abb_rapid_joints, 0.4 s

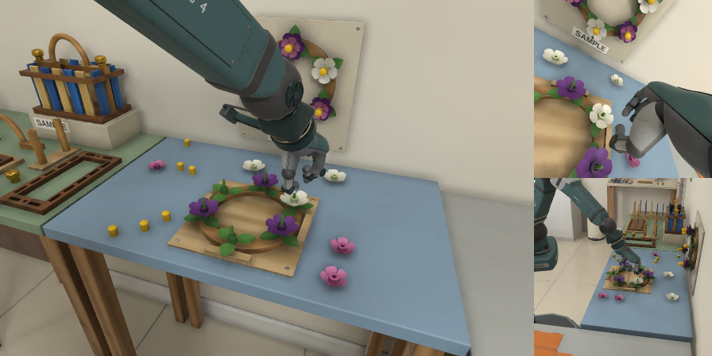R joints 42 19 109 15 5, 489 -363 84, 3 4 -100, 70 -72 0, 9, tips 17 29 106, 18 64 108, 6 44 74. Torso joints 487. Base. Camera -1 -280 407, 85 -4 -52, -4 -100 2
MoveAbsJ [42.1,18.8,109.1,15.3,4.8], vmax, fine, tool0;
g_MoveTo 9.5;
Set_thumb [17.0,29.5,106.3];
Set_index [17.6,64.3,108.0];
Set_middle [6.4,43.6,74.2];
Set_torso [486.8];
Set_base [0.0,0.0,0.0];

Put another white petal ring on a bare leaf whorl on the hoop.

MoveAbsJ [40.7,34.9,87.7,20.2,2.2], vmax, fine, tool0;
g_MoveTo 9.4;
Set_thumb [17.0,29.4,106.3];
Set_index [17.4,64.6,108.0];
Set_middle [6.4,43.7,74.5];
Set_base [-0.1,0.0,0.0];
